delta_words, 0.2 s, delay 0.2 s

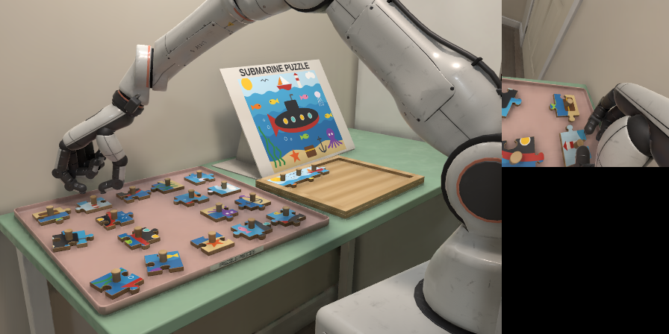R -332 340 908, -1 100 0, -100 -1 -1, 10, tips 24 44 155, 25 89 157, 9 62 105, -14 57 94, -30 55 85. Base. Camera 374, 0 30 95, 100 1 0

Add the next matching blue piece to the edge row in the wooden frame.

R down 6 close 1i500500500m499500500r500500499l500500500 B500500500
